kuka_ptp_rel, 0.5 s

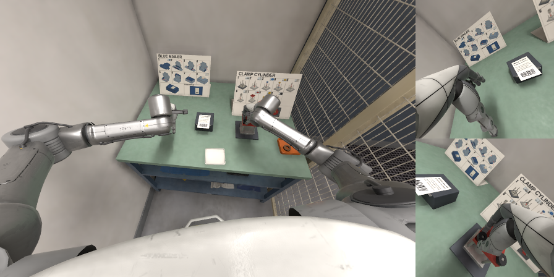R joints 23 46 -34 103 28 -66 42, 655 -328 138, -2 1 -100, 100 3 -2, 9, tips 16 33 134, 17 70 135, 7 47 74, -11 44 65. L joints 59 42 -77 112 29 -79 88, 642 81 209, 0 0 -100, -100 0 0, 104, tips 9 10 133, 25 -112 135, 6 -113 135, -11 -113 131. Torso joints 867. Base. Camera 128 -14 755, 57 -9 -82, -16 -99 0

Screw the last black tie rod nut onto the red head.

R: PTP_REL {A1 4.89, A2 -18.58, A3 4.04, A4 -11.41, A5 -25.53, A6 -33.87, A7 41.30}
R: GRIP(0.0)
R: SET_thumb({thumb_x -1.1, thumb_y -9.6, thumb_z 4.2})
R: SET_index({index_x -1.9, index_y 8.0, index_z 3.9})
R: SET_middle({middle_x 0.2, middle_y 0.2, middle_z -2.8})
R: SET_ring({ring_x 0.0, ring_y 1.4, ring_z -3.9})
L: PTP_REL {A1 0.02, A2 -0.16, A3 -0.07, A4 -0.14, A5 -0.05, A6 -0.04, A7 0.02}
